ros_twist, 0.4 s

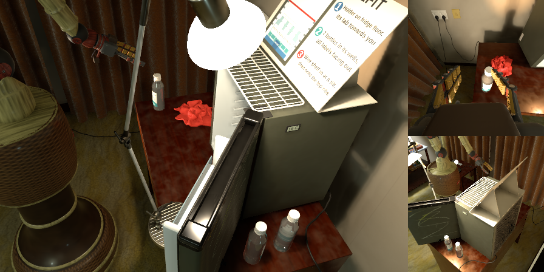R 582 71 1020, 81 -20 -55, -24 -97 0, 82. Base. Camera 23 -1123 1780, 46 56 -69, 80 -59 5

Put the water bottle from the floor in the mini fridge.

twist: {linear: {x: -0.056, y: -0.118, z: -0.052}, angular: {x: 0.02, y: 0.05, z: 0.07}}
gripper: {position: 0.056}
cmd_vel: {linear: {x: 0.000, y: 0.000}, angular: {z: 0.000}}
